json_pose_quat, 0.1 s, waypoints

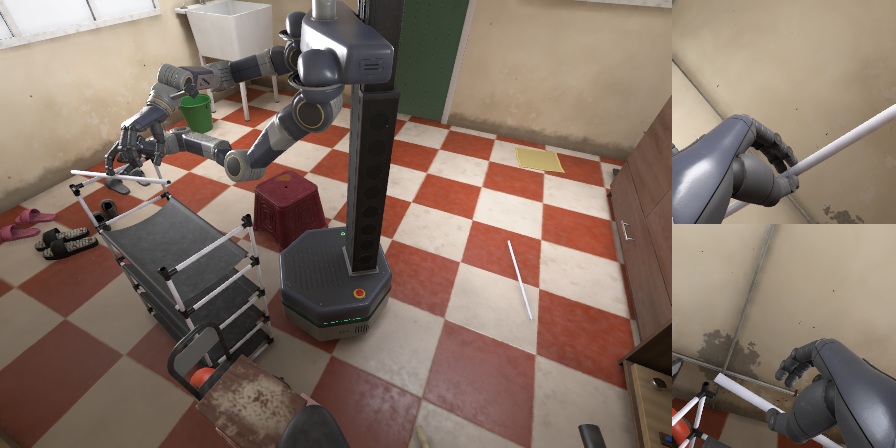R 515 187 944, 7 47 -88, 66 64 39, 34, tips 15 23 124, 24 72 125, 6 72 125, -10 40 66, -22 39 60. L 656 83 855, 45 76 -46, -46 -24 -85, 7, tips 15 -34 125, 24 -55 126, 6 -56 125, -10 -43 56, -22 -42 51. Base. Camera 179 984 1392, -14 -73 -67, -98 17 1
{"right": {"position": [0.515, 0.187, 0.944], "rotation": [0.054, -0.351, -0.905, -0.236], "gripper": 0.034, "thumb": [0.015, 0.023, 0.124], "index": [0.024, 0.072, 0.125], "middle": [0.006, 0.072, 0.125], "ring": [-0.010, 0.040, 0.066], "little": [-0.022, 0.039, 0.060]}, "left": {"position": [0.656, 0.083, 0.855], "rotation": [0.514, -0.785, 0.338, -0.068], "gripper": 0.007, "thumb": [0.015, -0.034, 0.125], "index": [0.024, -0.055, 0.126], "middle": [0.006, -0.056, 0.125], "ring": [-0.010, -0.043, 0.056], "little": [-0.022, -0.042, 0.051]}, "base": [0.000, 0.000, 0.000]}

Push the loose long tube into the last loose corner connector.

{"right": {"position": [0.516, 0.185, 0.936], "rotation": [0.047, -0.353, -0.905, -0.233], "thumb": [0.015, 0.022, 0.124], "ring": [-0.009, 0.040, 0.066], "little": [-0.021, 0.039, 0.060]}, "left": {"position": [0.657, 0.081, 0.849], "rotation": [0.513, -0.786, 0.339, -0.068], "gripper": 0.000, "thumb": [0.018, -0.048, 0.121], "index": [0.022, -0.048, 0.124], "middle": [0.006, -0.052, 0.123], "ring": [-0.010, -0.043, 0.055], "little": [-0.021, -0.041, 0.052]}, "base": [0.000, 0.000, -0.001]}
